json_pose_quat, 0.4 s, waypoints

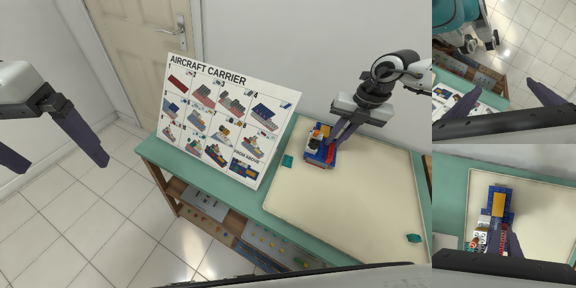R 482 -433 57, 0 0 -100, -56 -83 0, 14. L 339 250 243, 0 0 -100, 0 100 0, 128. Base. Camera 146 -7 497, 64 -6 -77, -9 -100 0
{"right": {"position": [0.482, -0.433, 0.057], "rotation": [0.000, 0.957, -0.291, 0.000], "gripper": 0.014}, "left": {"position": [0.339, 0.250, 0.243], "rotation": [0.000, -0.001, 1.000, 0.000], "gripper": 0.128}, "base": [0.000, 0.000, 0.000]}

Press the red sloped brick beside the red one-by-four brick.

{"right": {"position": [0.482, -0.433, 0.056], "rotation": [0.000, 0.957, -0.290, -0.001], "gripper": 0.028}, "left": {"position": [0.340, 0.250, 0.244]}}
